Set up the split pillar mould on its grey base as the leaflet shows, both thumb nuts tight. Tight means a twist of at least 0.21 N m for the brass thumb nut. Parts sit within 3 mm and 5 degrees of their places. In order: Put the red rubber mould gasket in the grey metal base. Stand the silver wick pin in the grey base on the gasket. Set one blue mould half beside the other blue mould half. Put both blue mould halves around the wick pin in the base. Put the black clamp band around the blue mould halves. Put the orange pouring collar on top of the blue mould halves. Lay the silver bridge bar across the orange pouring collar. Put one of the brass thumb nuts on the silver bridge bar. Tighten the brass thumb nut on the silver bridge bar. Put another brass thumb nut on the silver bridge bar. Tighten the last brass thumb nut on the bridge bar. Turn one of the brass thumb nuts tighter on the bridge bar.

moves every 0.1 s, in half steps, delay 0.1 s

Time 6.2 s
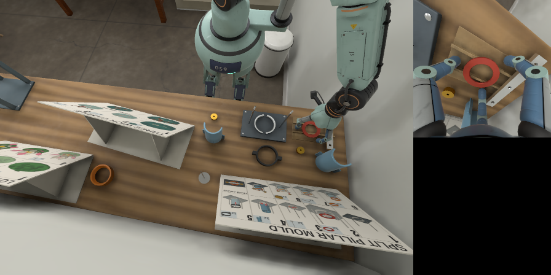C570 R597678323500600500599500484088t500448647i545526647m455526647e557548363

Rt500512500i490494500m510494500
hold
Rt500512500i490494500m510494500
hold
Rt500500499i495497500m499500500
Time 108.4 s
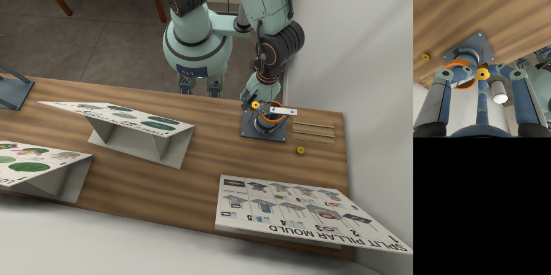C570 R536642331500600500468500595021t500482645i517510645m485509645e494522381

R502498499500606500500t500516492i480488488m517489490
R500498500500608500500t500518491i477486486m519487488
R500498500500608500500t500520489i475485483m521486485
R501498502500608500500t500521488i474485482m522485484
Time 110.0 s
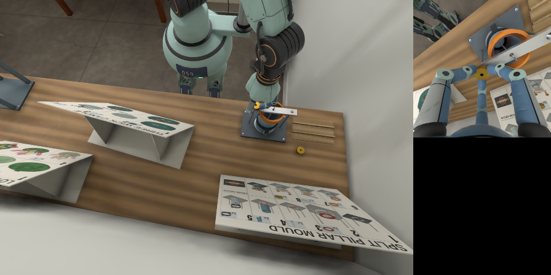C570 R535642330500600500525500403020t500481645i515510645m485508645e494522381

R503498501500608500500
R503498503499606498500
R503498503497608499500t500520489i478483484m523486484
R503498501498610501500
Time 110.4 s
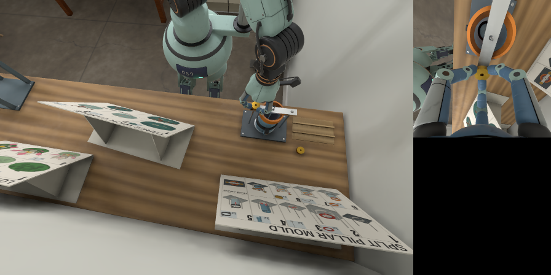C570 R535642331500600501447501415020t500482645i515510645m485509645e494522381

R504498501500608500500
R504498501500608500500
R504498501500608500500
R504498501498608501500
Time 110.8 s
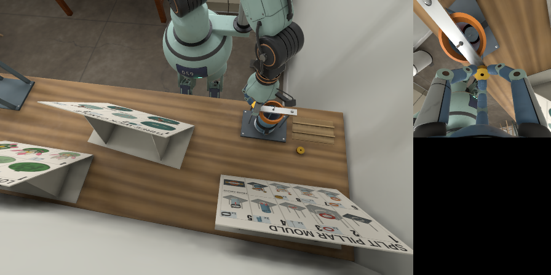C570 R535642331500600501402500480020t500482645i516510645m485509644e494522381

R504498501497608499500
R504496501499600498500
R502496499500564500500i476483483m521484485
hold
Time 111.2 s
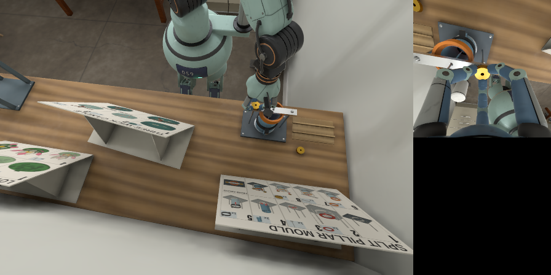C570 R536642331500600500415500552020t500482645i517509645m486509644e494522381

hold
hold
Rt500511495i487491492m511491493
R502498499500496500500t500501500i499500500m501500500
R502498499500494500500t500498500i502501500m498501500
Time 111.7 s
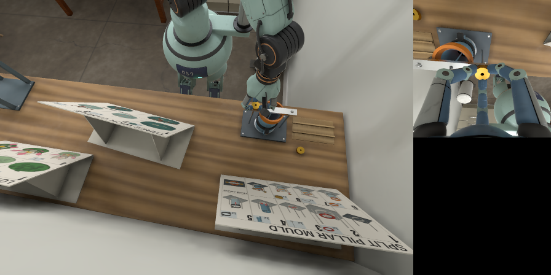C570 R536642331500600500417500556021t500481645i517510646m486509645e494522381

R502498499500486500500t500496500i503501500m497502500
R500498500500452500500t500492500i506503500m493503500
R500500500500414500500t500492501i507503500m491504501
R500500500500396500500i506503500
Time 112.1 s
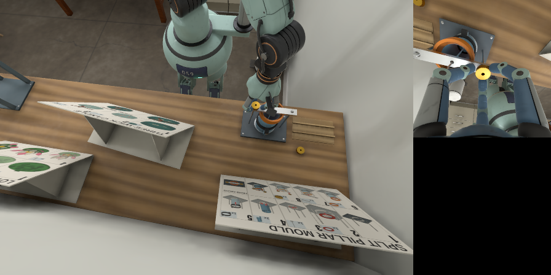C570 R536642331500600500405500532032t500475646i522513646m481512645e494522382

R499500498502392499500i503502500
R497500499502390499500t500498500m498501501
R498500501500392500500
R500500500500392500500
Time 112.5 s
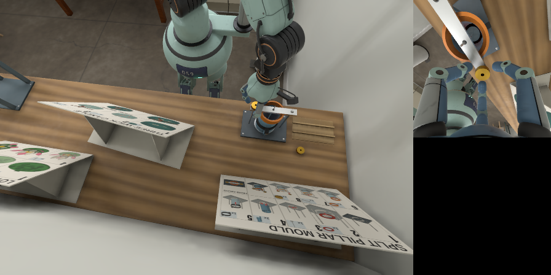C570 R536642331500600500412500453043t500471646i526515646m475515646e494522381

R502500499500392500500
R501500497500392500500
R500500500500392500500
R500500500502392499500
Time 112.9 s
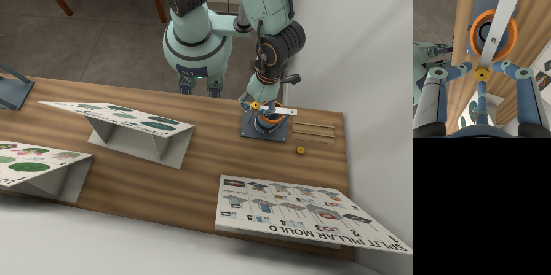C570 R536642331500600500472500404043t500470646i526515646m475515647e494522381

R500500500502390499500
R500500500500392500500
R502500499500392500500
R502500499500392500500
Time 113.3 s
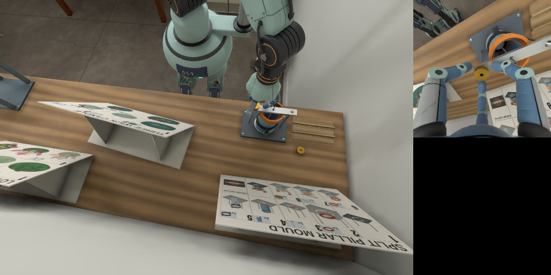C570 R536642331500600500551500414043t500470646i526515646m475515647e494522381

R500500500500390500500
R500500500500392500500
R500500500500392500500
R500500500500394500500
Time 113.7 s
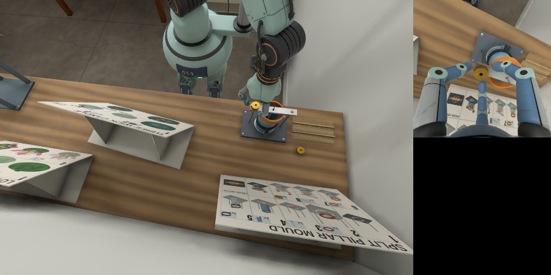C570 R536642331500600500598500479043t500470646i526515646m475515647e494522381

R501500502500392500500
R501500502500390500500
R500500500500392500500
R500500500500392500500
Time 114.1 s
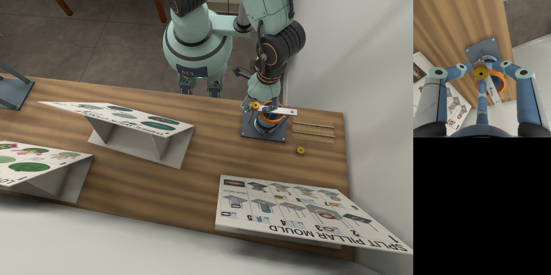C570 R536642331500600500582500557043t500470646i526515646m475515647e494522381

R500500500500392500500
R501500502498392501500
R500500500498392501500
R498500501500392500500
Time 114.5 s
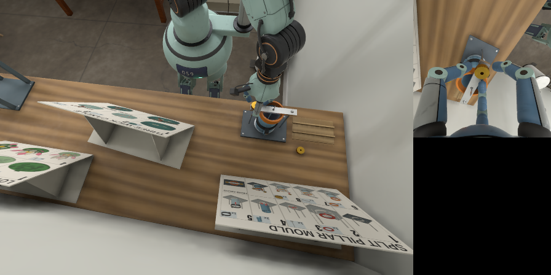C570 R536642331500600499516501599043t500470646i526515646m475515647e494522382

R498500501500398500500
R500500500500438500500
R500500500
hold
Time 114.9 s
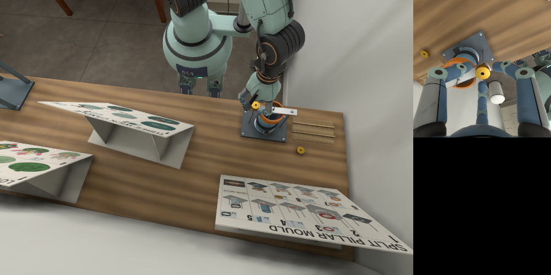C570 R536642331500600500458501591043t500470646i526515646m475515647e494522382

R500500500500500500500
hold
Rt500505500i496497500m505497500
R500500500500502500500t500511500i491494500m510494500
Rt500511500i491494500
R500500500500502500500t500502499i497498499m504497498
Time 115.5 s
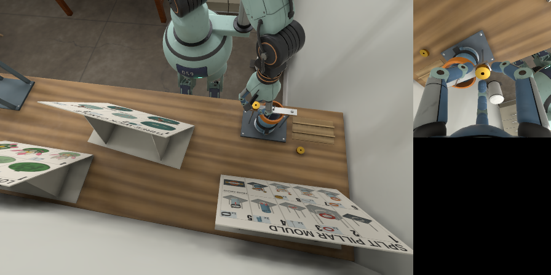C570 R536642331500600500459500591035t500475646i523513646m478513647e494522382

R500500500500502500500t500508496i488494494m512493494
R500500500500502500500t500514493i481489489m518490489
R500500500500502500500t500512495i484491492m513492493
R500500500500504500500t500513494i482490490m515491491
